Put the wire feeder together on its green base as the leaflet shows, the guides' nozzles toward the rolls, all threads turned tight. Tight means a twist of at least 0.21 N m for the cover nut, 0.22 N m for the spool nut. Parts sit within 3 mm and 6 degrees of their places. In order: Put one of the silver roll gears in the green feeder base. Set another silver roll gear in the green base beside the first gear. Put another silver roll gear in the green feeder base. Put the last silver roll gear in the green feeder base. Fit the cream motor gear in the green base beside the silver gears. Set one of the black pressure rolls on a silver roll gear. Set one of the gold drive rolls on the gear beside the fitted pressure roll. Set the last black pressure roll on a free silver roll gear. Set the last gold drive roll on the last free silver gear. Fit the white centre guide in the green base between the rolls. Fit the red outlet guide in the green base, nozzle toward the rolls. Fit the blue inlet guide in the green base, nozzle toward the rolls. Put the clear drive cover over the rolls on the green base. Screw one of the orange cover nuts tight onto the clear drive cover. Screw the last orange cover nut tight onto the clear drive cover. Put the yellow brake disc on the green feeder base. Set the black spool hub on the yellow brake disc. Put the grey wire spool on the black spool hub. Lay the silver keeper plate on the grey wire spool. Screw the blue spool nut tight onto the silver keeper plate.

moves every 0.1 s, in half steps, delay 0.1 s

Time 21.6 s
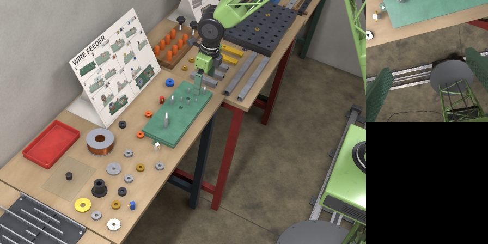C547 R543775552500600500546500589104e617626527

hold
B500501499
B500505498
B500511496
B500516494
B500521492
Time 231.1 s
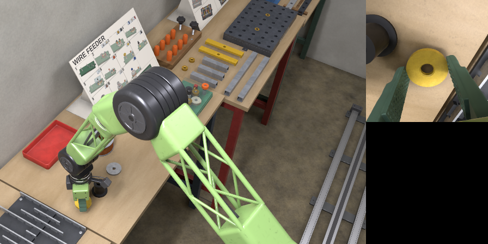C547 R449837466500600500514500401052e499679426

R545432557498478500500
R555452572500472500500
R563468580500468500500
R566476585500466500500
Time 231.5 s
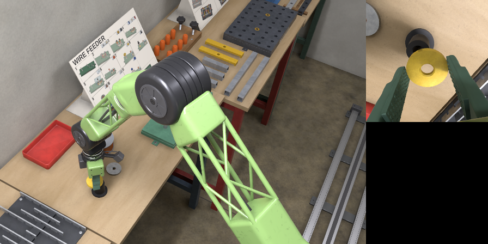C547 R459824479500600500532500405052e510670429

R566482587500466500500
R566484585500466498500
R566482585502466498500
R566482585502466500500
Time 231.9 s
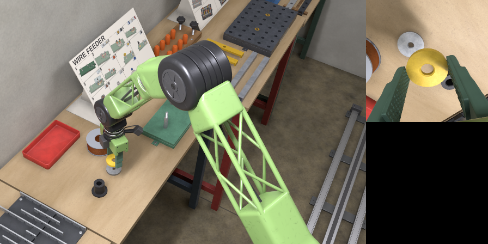C547 R473819498500600499555499417052e522669440

R566480585500466500500
R566482585500466500500
R566482587500466500500
R566482587500466500500
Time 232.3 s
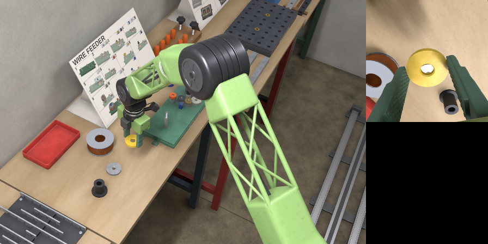C547 R487815518500600500575500434052e533670449

R566480585502466500500
R566480585502466500500
R566480585500468500500
R564484585500468500500
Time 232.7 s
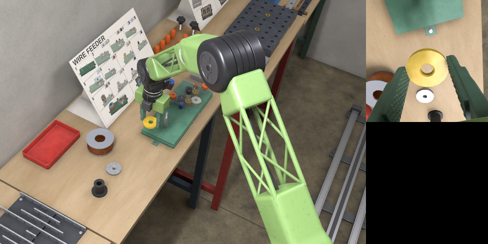C547 R501811537500600500590500456052e543673458

R559490578502470500500
R550498565502474498500
R532530541500482498500
R514560519500492500500
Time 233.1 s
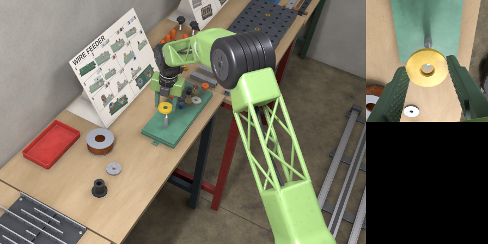C547 R513810553500600500597500476052e552678467

R503562506
R500542500
R500522498
R500508500
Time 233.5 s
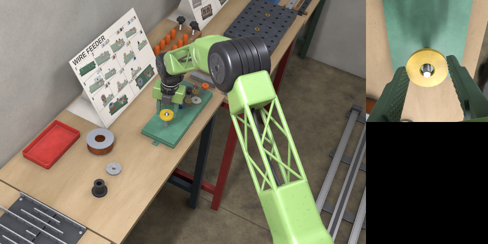C547 R514821554500600500598500478052e551685472

R500500500
hold
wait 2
R498502500
R498506500
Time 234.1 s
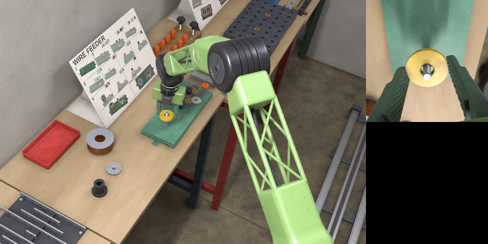C547 R514822554500600500597500478052e551686472

R500510500
R500510500
R500510500
R500512500
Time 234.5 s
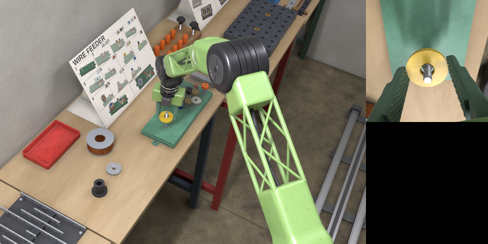C547 R514824554500600500597500478052e551687473

R500512500
R500512500
R500512500
R500510500
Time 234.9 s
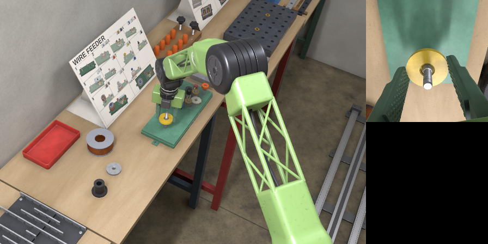C547 R514826554500600500597500478052e550688474

R500510500
R500510500
R500512500
R500510500
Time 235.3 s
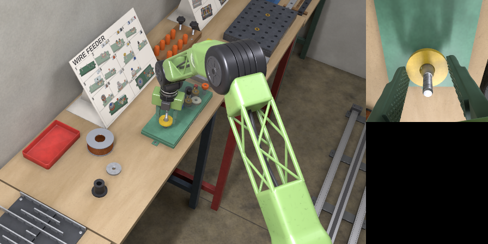C547 R514829554500600500597500478052e550690474

R500510500
R500510500
R500512500
R500512500
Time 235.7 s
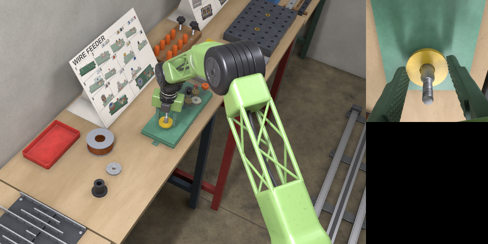C547 R514831554500600500597500478052e550691475

R500512500
R500510500
R500510500
R500512500
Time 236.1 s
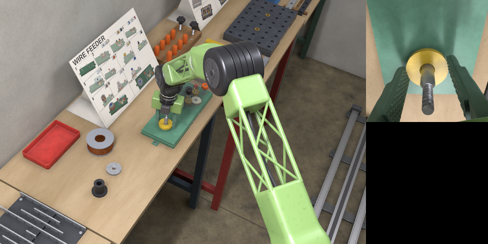C547 R514834554500600500597500478052e549693476

R500512500
R500510500
R500506500
R500504500
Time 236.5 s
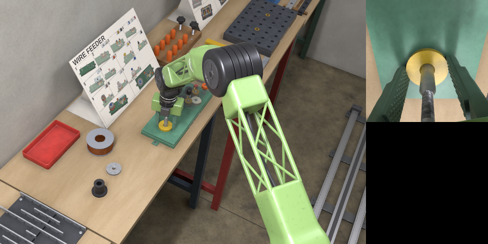C547 R514836554500600500597500478052e549694477

R500504500
R500504500500500500510
R500502500500500500509
hold
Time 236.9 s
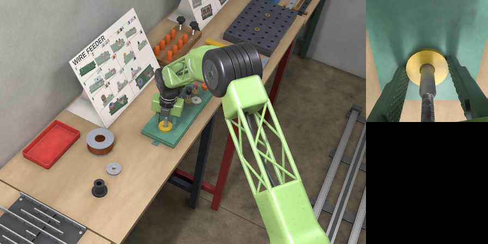C547 R514837554500600500597500478057e549695477

hold
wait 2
R498484498
R493470491500500500488
R477466470
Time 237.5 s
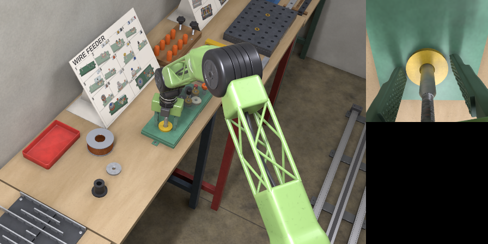C547 R514836554500600500597500478061e549694477

R457474446
R443480428
R438486418
R436494415
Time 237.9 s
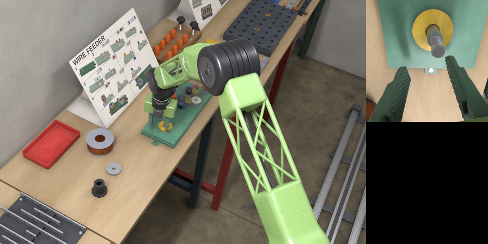C547 R506830543500600500597500478049e544686469

R436494415
R436492415
R436492415
R434494417
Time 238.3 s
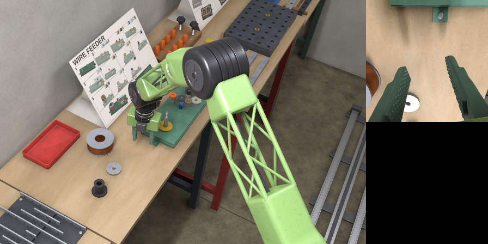C547 R492828524500600500597500478049e534679458

R436494415
R436494415
R436492417
R434494415
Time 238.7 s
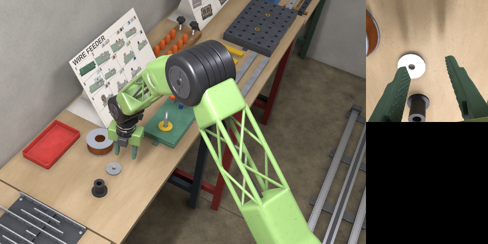C547 R478827505500600500597500478049e525674447

R436494417
R441498422
R448504433
R464516456
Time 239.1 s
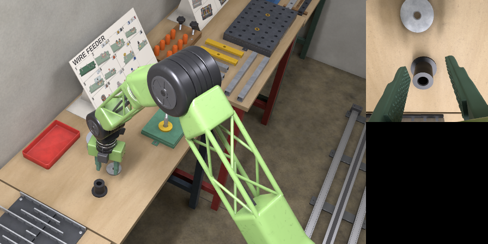C547 R465826487500600500597500478049e515671436

R484526478
R497520494
R498508500
hold
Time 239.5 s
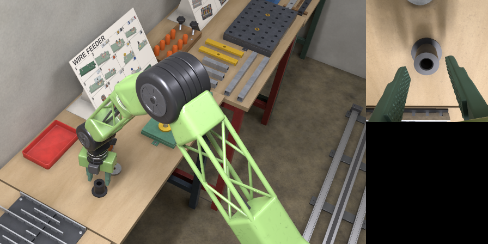C547 R460830480500600500597500478049e510673433

hold
R502500500
hold
hold
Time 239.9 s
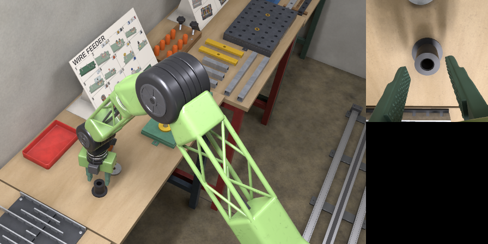C547 R460830480500600500597500478049e510674433

R500506500
R500512500
R500520500
R502526498
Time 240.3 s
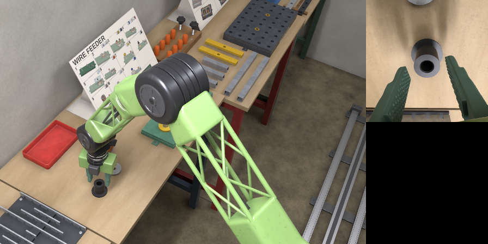C547 R460832481500600500597500478049e510674434

R502528500
R500526500
R498520500
R500514500
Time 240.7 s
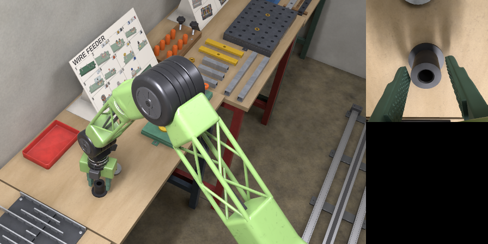C547 R460837480500600500597500478049e508678435

R500508500
hold
hold
R500500500500500500475
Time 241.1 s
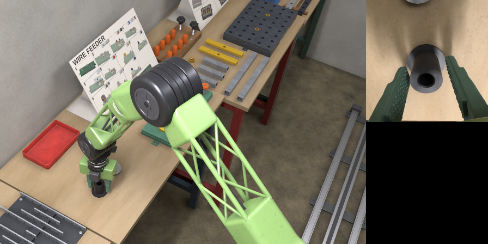C547 R460839480500600500597500478049e507679436

hold
hold
hold
hold
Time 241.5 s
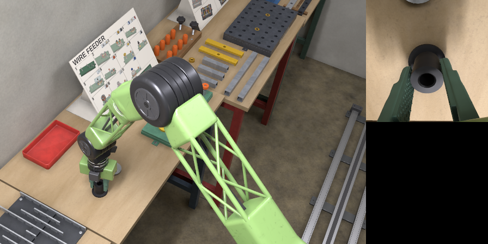C547 R460839480500600500597500478035e507680436

hold
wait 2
R502482504
R507464511
R525448531
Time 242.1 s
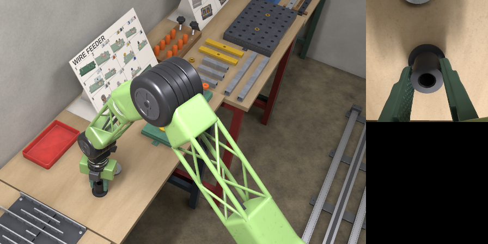C547 R460838481500600500597500478034e508679436

R543444554
R557448572
R563456580
R562464584
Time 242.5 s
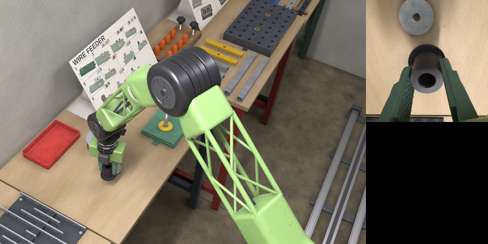C547 R468826492500600500597500478034e518672439

R564468585
R566470585
R566472585
R566470585
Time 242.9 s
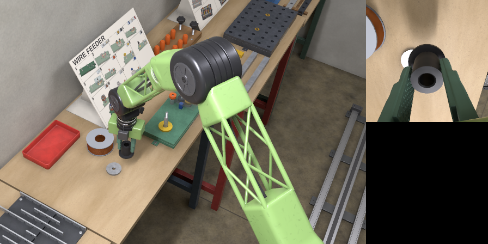C547 R482819511500600500597500478034e530671448

R566470585
R566470585
R564470585
R564470585
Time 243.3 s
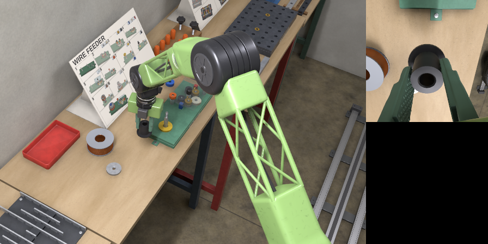C547 R496812530500600500597500478034e541672456

R564472583
R559478576
R550492565
R530524541
